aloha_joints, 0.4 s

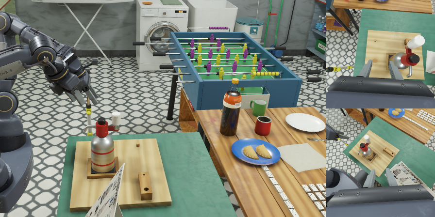R joints -52 -8 -33 84 -10 82 151, 404 -210 489, 37 34 -87, 68 -74 0, 30. L joints 11 5 35 113 -41 49 -140, 448 160 314, 48 -1 -87, -2 -100 0, 48. Torso joints 534. Base. Camera 500 -1350 1041, 15 88 -46, 99 -14 5
[0.188, 0.081, 0.606, 1.968, -0.718, 0.862, -2.439, 0.44, -0.902, -0.135, -0.577, 1.465, -0.171, 1.425, 2.639, 0.28, 0.534, 0.000, 0.000, 0.000]

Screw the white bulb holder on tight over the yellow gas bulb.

[0.196, 0.056, 0.597, 2.005, -0.733, 0.825, -2.416, 0.44, -0.902, -0.136, -0.575, 1.466, -0.173, 1.424, 2.640, 0.28, 0.534, 0.000, 0.000, 0.000]
